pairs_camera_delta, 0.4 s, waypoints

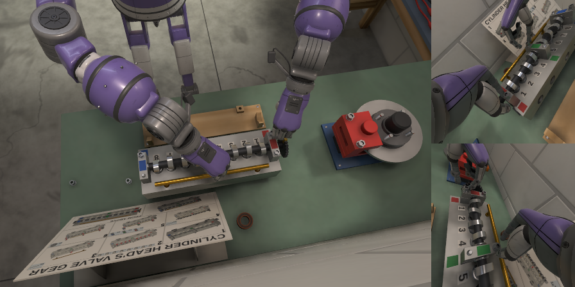R -5 59 738, -3 36 93, 88 45 -14, 10, tips 13 29 124, 15 64 126, 6 43 74, -10 40 66. L 165 -39 781, -2 36 93, 26 -90 36, 9, tips 14 -30 124, 15 -65 126, 7 -44 74, -10 -40 66. Base. Camera 868, 3 -36 -93

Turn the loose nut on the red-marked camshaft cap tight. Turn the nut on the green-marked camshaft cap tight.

R: position x=-11 y=-23 z=+9 rotation rx=-0.1 ry=+0.2 rz=-0.1 grip=-1 thumb thumb_x=+2 thumb_y=+1 thumb_z=+0 index index_x=+0 index_y=+0 index_z=+0 middle middle_x=+0 middle_y=+0 middle_z=-1 ring ring_x=+0 ring_y=+1 ring_z=-1 | L: position x=-22 y=+16 z=-6 rotation rx=+0.2 ry=-0.1 rz=+0.2 grip=-1 thumb thumb_x=+0 thumb_y=+0 thumb_z=+0 index index_x=+0 index_y=+3 index_z=-1 middle middle_x=+0 middle_y=+0 middle_z=+0 ring ring_x=+0 ring_y=+0 ring_z=-1 | base forward=+0 left=+0 turn_left=+0.0
